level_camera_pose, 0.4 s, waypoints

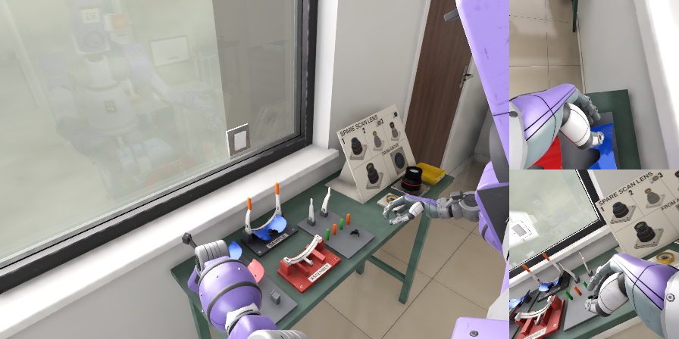R 389 654 761, -86 47 -21, -24 0 97, 16, tips 15 31 124, 23 62 125, 6 63 125, -10 41 66. L -185 705 632, 5 53 85, 52 -74 43, 21, tips 15 -29 124, 23 -64 125, 6 -65 125, -10 -40 66. Base. Camera 759, -3 51 86, 100 6 0
R597663440414547479476500597016t500500500i500500500m500500500r500500500 L454676408505553585552426543021t500500500i500500500m500500500r500500500 B500500500

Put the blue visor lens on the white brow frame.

R597663440414547479476500597013t500503499i500499500m500499500 L454677409505553585552426543017t500498500i500502500m500502500
